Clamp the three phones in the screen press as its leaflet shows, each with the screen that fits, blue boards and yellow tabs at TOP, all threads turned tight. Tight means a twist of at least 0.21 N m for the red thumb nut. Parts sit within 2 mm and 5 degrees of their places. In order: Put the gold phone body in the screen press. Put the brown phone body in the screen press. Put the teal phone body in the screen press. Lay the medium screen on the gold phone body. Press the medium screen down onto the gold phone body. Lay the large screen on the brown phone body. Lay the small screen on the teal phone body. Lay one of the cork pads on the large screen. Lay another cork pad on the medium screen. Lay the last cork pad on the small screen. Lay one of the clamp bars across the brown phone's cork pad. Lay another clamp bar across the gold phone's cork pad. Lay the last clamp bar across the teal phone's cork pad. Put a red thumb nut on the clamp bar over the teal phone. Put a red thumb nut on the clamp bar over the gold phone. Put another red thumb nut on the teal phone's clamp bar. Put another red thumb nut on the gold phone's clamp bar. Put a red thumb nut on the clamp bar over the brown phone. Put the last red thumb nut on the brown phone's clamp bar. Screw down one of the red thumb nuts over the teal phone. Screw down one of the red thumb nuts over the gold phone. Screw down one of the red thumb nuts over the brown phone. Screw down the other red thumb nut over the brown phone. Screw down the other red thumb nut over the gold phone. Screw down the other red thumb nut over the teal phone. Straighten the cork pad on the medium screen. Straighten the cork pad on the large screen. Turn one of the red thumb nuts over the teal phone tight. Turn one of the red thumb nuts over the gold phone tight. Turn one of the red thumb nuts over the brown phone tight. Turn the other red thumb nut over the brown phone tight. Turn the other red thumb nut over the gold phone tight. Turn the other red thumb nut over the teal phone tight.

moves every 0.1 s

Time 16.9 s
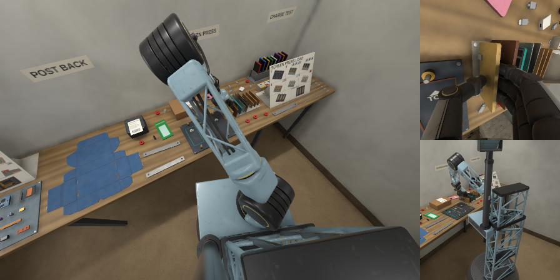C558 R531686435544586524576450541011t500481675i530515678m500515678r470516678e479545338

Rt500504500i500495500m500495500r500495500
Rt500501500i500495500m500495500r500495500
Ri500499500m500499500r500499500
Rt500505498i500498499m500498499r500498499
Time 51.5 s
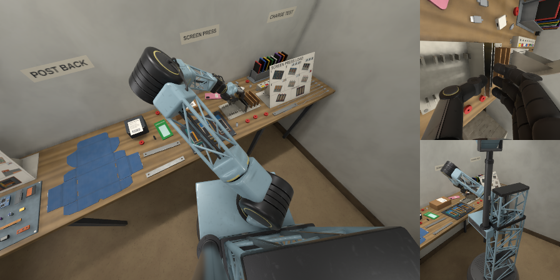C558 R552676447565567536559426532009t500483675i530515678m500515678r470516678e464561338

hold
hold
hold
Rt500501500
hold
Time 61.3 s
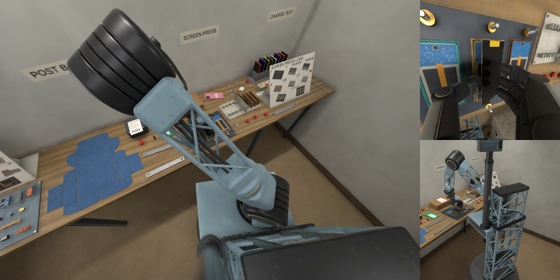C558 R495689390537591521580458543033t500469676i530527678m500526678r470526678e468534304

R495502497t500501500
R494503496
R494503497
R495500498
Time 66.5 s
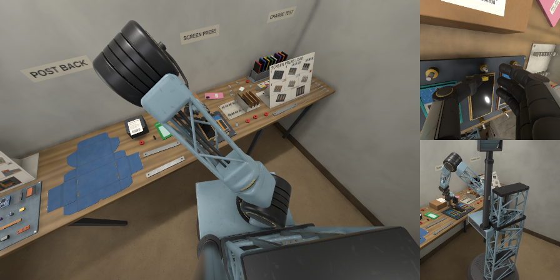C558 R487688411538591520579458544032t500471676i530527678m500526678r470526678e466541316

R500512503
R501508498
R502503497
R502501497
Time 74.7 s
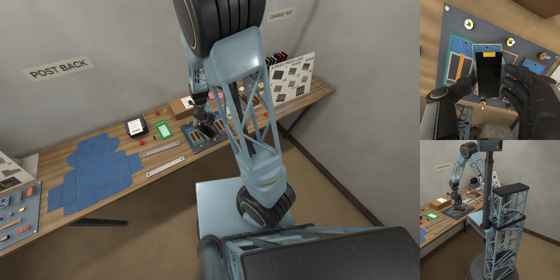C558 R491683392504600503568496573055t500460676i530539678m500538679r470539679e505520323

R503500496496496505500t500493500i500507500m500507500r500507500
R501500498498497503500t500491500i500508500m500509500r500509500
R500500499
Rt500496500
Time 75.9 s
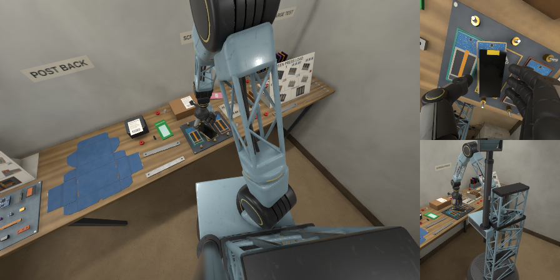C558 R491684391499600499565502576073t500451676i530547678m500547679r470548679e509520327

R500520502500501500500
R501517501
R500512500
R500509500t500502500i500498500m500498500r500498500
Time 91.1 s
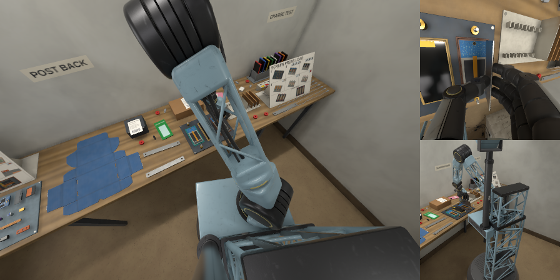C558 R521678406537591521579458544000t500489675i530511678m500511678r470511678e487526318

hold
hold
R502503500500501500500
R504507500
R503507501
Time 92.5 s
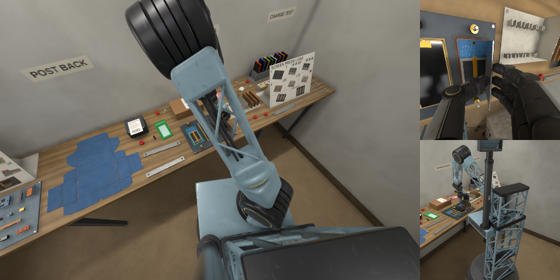C558 R522681406537591520580458543003t500487675i530513678m500513678r470514678e486528319

R492504496t500496500i500504500m500504500r500504500
R493506496t500498500i500501500m500502500r500501500
R494507497t500495500i500504500m500505500r500505500
R495507497t500498500i500501500m500501500r500501500
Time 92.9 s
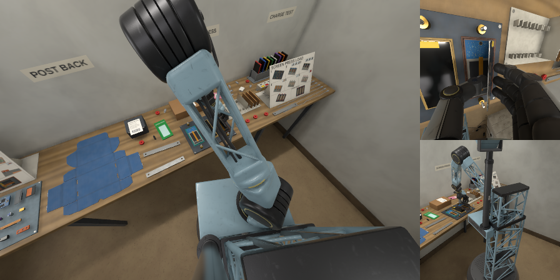C558 R519683404537591520580458543009t500484675i530516678m500516678r470516678e483529319

R496506498t500495501i500504500m500504500r500504500
R497506498t500497501i500502500m500501500r500502500
R493509496t500494500i500505500m500504499r500505500
R489511494t500492500i500507500m500507500r500507500
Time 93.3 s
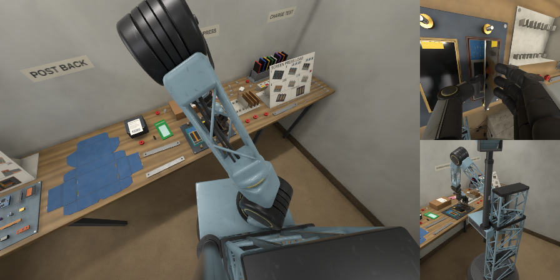C558 R516687403537591520580458543017t500479676i530519678m500519678r470520678e481531319

R494508497i500507500m500507500
R501503500t500495500
R504500502500500500500
R501499500
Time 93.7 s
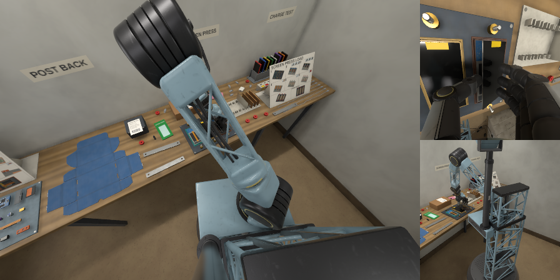C558 R515689402537591520580458544031t500472676i530526678m500526678r470526678e479532320

R498501499
R496502497
R494503496
R493502496
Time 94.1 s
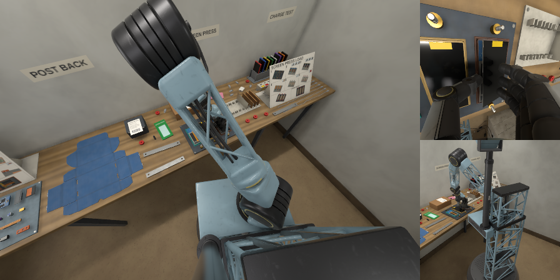C558 R514690401537591520580458543032t500471676i530526678m500526678r470526678e478533319

R495500498
R497497499
R499492499
R499488499
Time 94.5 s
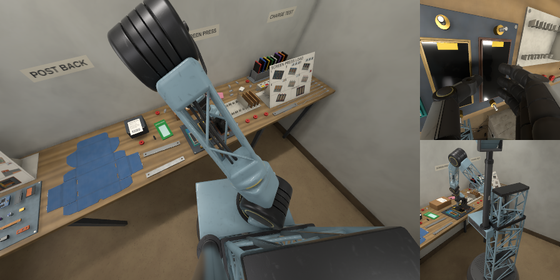C558 R512688400537591520579458543032t500471676i530526678m500526678r470526678e478532317

R499486499
R499487500
R500492500
hold
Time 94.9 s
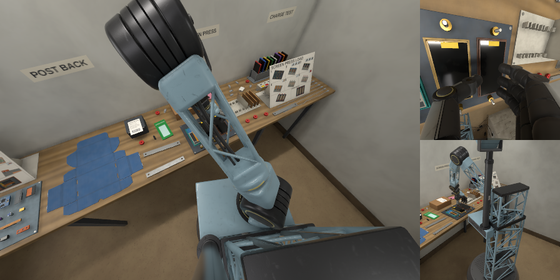C558 R512683400537591520580458543032t500471676i530526678m500526678r470526678e480529315

R500500500
hold
hold
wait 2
R501487501
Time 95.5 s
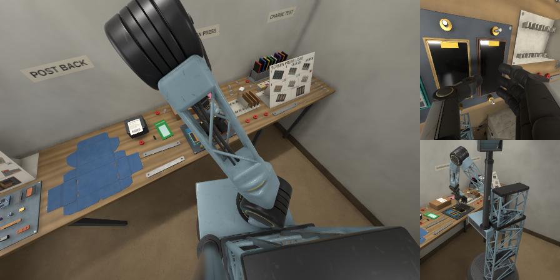C558 R512683400537591520579458543032t500471676i530526678m500526678r470526678e480529314

R504476504t500502500i500499500m500498500r500499500
R516479516499500502500e516491504
R528491531498500503500t500501500e512502521
R536498539497500504500t500501500e509509530
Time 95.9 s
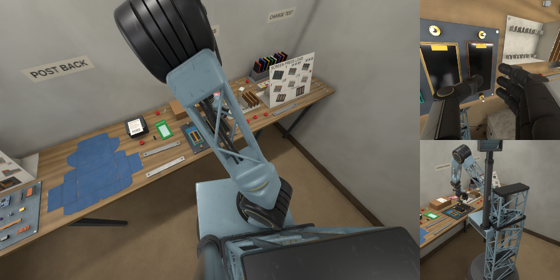C558 R516676406536591520580459544029t500473676i530526678m500525678r470526678e485526317

R537499539498500504500t500504499i500498500m500498500r500498500e509512532
R535499538498500504500t500501500r500499500e509513532
R535499539498500504500t500504500i500495500m500496500r500496500e511513533
R535499539499500504500t500500501i500499500m500499500r500500501e517512534
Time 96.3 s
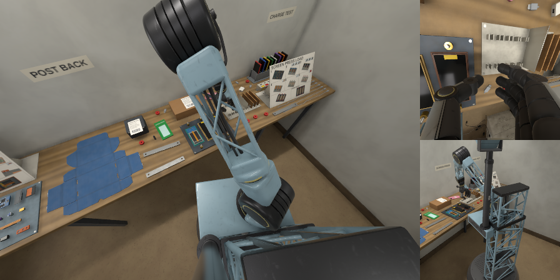C558 R534676424529594515583467545025t500475676i530523678m500523678r470524678e490532331

R536499538499500504500t500504499i500498499m500498499r500498499e525511535
R537499538498500504500t500502500i500498500m500497500r500498500
R537500539498501504500t500505500i500495500m500495500r500495500
R536500539499500504500
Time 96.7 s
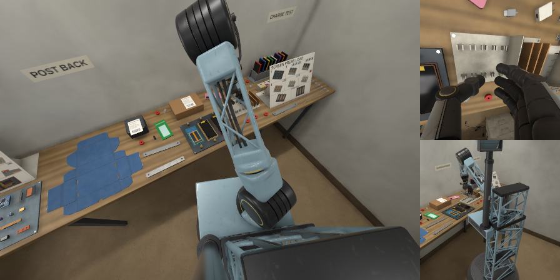C558 R549676441524596512585473546018t500478676i530520678m500519678r470521678e502537347

R534500538499500504500t500504500i500495500m500496500r500495500
R529501532499500504500i500499500m500499500r500499500
R523503524t500506498i500497499m500497499r500497499
R513502513500500501500t500499500i500501500m500499500r500499500
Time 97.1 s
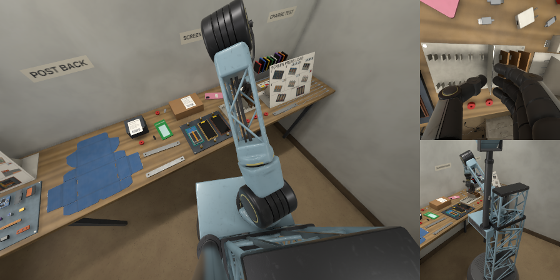C558 R562677455519598509586479546011t500482675i530516678m500516678r470517678e513544358

Rt500503499i500498499m500498499r500498499
Rt500499501i500500501m500501500r500500501
R499500499501500500500i500500501m500500501r500499500
R500500500t500503499i500499500m500499500r500498500
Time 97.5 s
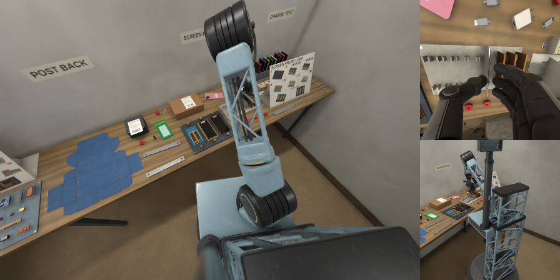C558 R563677456519598510586479546010t500482675i530516678m500515678r470516678e515544359

Rt500500501i500499500m500500501r500499500
hold
Rt500498501m500501500
Rt500499500
hold
R500501500
R500508499
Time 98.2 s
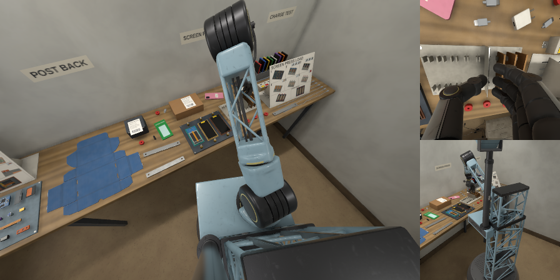C558 R563677456519598510586479546010t500482676i530515678m500516678r470515678e515544359

R501516497
R501518498
R501514499
R500512500
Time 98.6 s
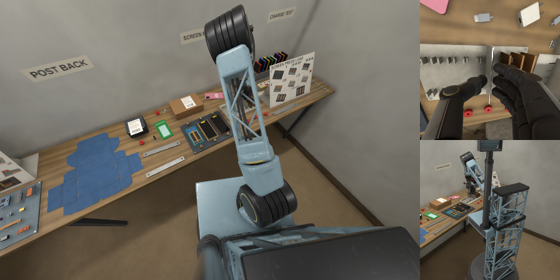C558 R563684455519598510586479546010t500482676i530515678m500516678r470515678e515547362

R500511500t500501500i500499500m500499500r500499500
Rt500505500i500495500m500495500r500495500
R501501500
Rt500505500i500495500m500495500r500495500
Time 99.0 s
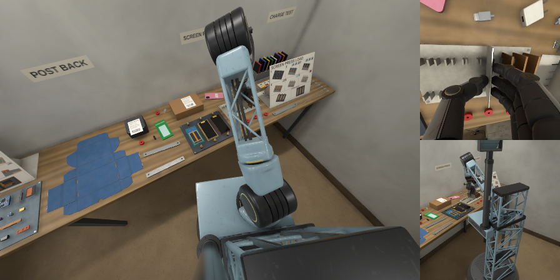C558 R563687456519598510586479546003t500486676i530511678m500512678r470512678e515549363

R500500500t500505500i500495500m500495500r500495500
Rt500502499i500499499m500499499r500499499
Rt500506497i500497498m500498498r500497498
Rt500511494i500495497m500495497r500495497
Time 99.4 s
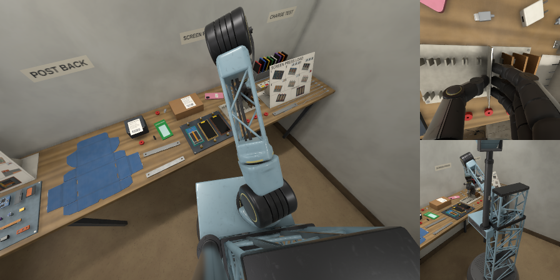C558 R563687455519598510586479546000t500487676i530510678m500510677r470510678e515549363

Rt500513494i500494498m500494498r500494498
Ri500494498r500494498
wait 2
R500493500
R500485500
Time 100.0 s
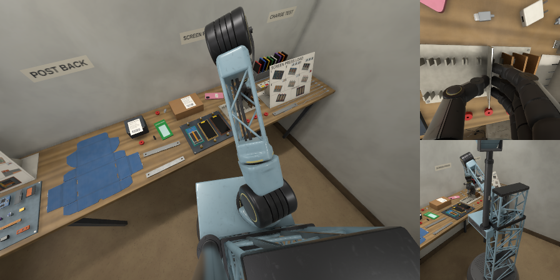C558 R563686455519598510586479546000t500488675i530510678m500510678r470510678e515548362

R500478499
R498476497
R485481487501500499500
R471488476501500498500
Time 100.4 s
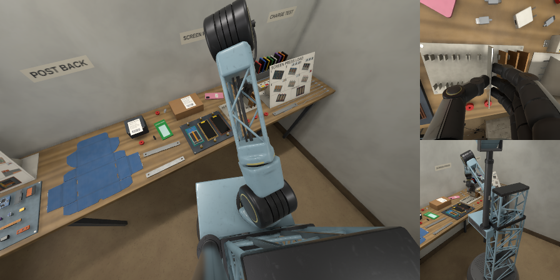C558 R561677453519598511586478546000t500488675i530510678m500510678r470510678e513542357

R463494468501500497500
R462499467502500496500
R461501466502500496500
R461501466501500497500
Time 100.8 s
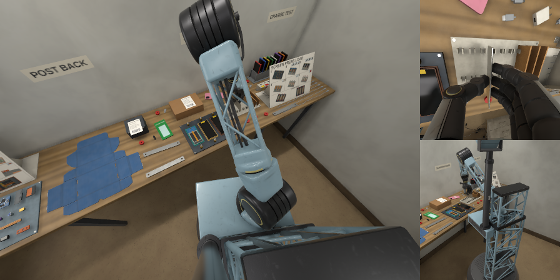C558 R544675439524596514585472545000t500488675i530510678m500510678r470510678e500536343

R461501466501500497500
R461502467501500496500
R460501467501500496500
R460501467501500496500e465500464
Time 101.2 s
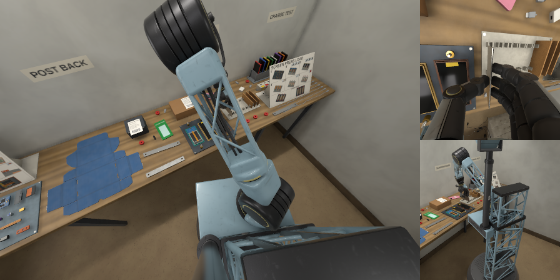C558 R528676425529594516583467545000t500488675i530510678m500510678r470510678e487533329

R461501466501500497500e466502463
R461502466501500497500e468502462
R461501466501500496500e470503461
R462501467501500496500e472505461
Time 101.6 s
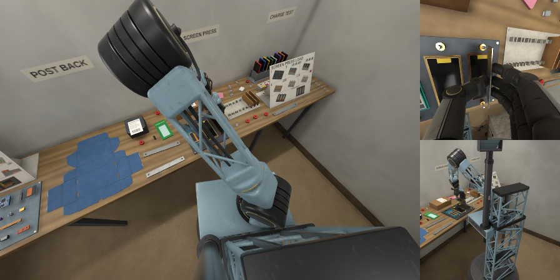C558 R510676410533592519581462544000t500488675i530510678m500510678r470510678e473534312

R463503468501500497500
R464504469501500498500
R466505470
R466506471500499499500
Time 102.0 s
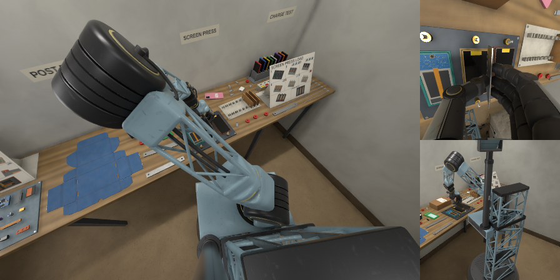C558 R494677396536591521580458543000t500488675i530510678m500510678r470510678e463536297

R468507473
R469507473
R472506475
R475505479
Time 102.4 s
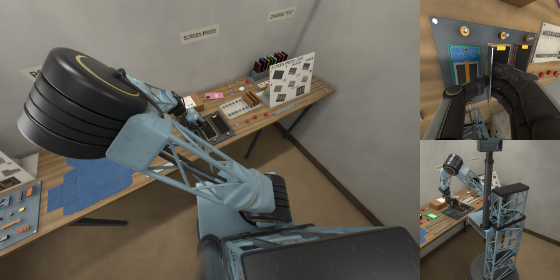C558 R481680385537590521579457544000t500488675i530510678m500510678r470510678e458538285

R485503487
hold
hold
hold
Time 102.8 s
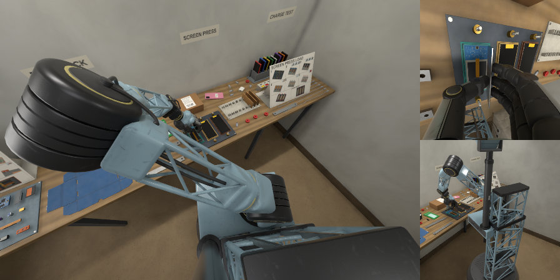C558 R477681381537591521579458544000t500488675i530510678m500510678r470510678e457539282

hold
hold
hold
R501504500500501500500
R502508500
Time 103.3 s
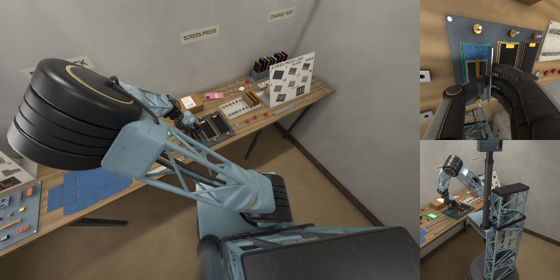C558 R477682381537591520580458543000t500488675i530510678m500510678r470510678e456539283

R502508501
R502506500t500508496i500495498m500496498r500495498
R501503500t500503499i500498500m500499500r500498500
Rt500499500i500501500m500501500r500501500
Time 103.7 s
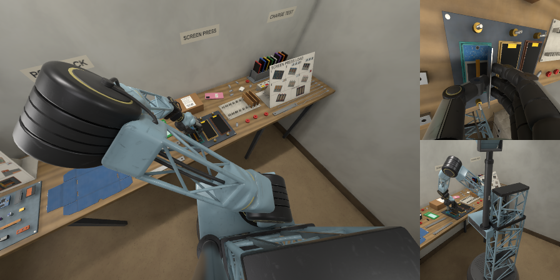C558 R478684381537591520579458543000t500487675i530510678m500510678r470510678e455541284

hold
Rt500499500i500501500m500501500r500501500
Ri500501500m500501500r500501500
hold
R498501499t500496500i500504500m500504500r500504500
R496502498t500499500i500501500m500501500r500501500
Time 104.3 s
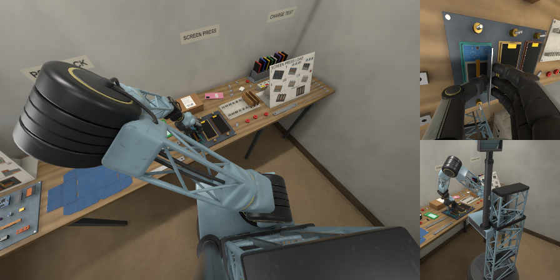C558 R477684381537591520580458543004t500485676i530512678m500512678r470512678e455541284

R496503497t500496500i500504500m500504500r500504500
R496504497t500499500i500502500m500501500r500501500
R496504498t500495500i500505500m500505500r500505500
R496504498t500499500i500502500m500501500r500502500
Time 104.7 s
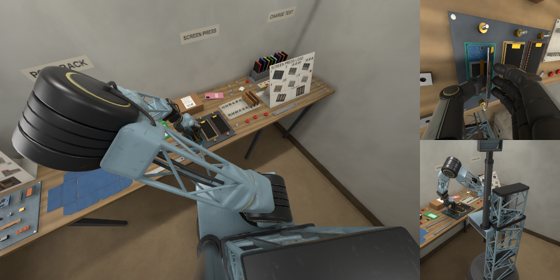C558 R475686380537591520580458543010t500482676i530516678m500515678r470515678e454542283

R498504498t500495500i500504500m500505500r500505500
R498504499t500498500i500501500m500502500r500502500
R495504497t500495500i500505500m500505500r500504500
R492505496t500493500i500507500m500507500r500507500
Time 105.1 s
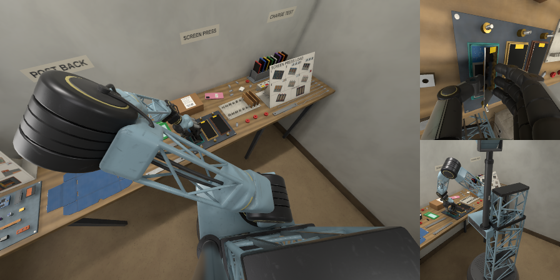C558 R474688379537591520580458543017t500478676i530519678m500519678r470519678e453543283

Rt500492500i500508500m500507500r500507500
R501501501
Rt500497500
R501500500
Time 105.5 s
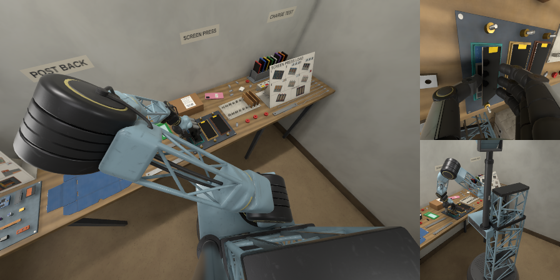C558 R473689379537591520580458543032t500471676i530526678m500526678r470526678e452544283

R497501498
R495502497
R494503496
R494502496
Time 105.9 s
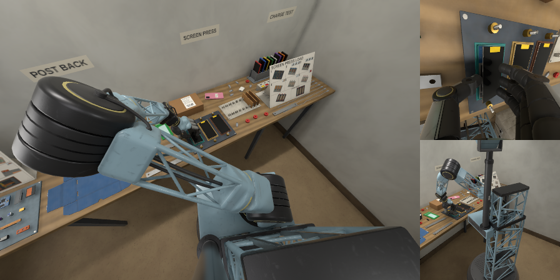C558 R471690378537591520580458543032t500471676i530527678m500526678r470526678e452545282

R495500498
R497497499
R499493499
R500488499
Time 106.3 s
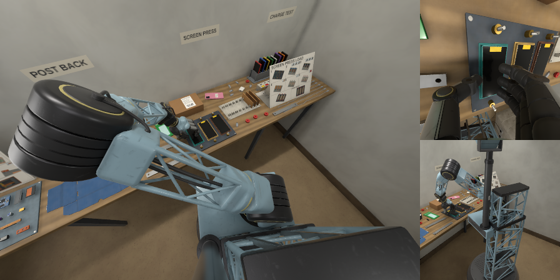C558 R470688377537591520580458543032t500471676i530527678m500526678r470526678e452544280

R500486499
R499487499
R500492500
hold
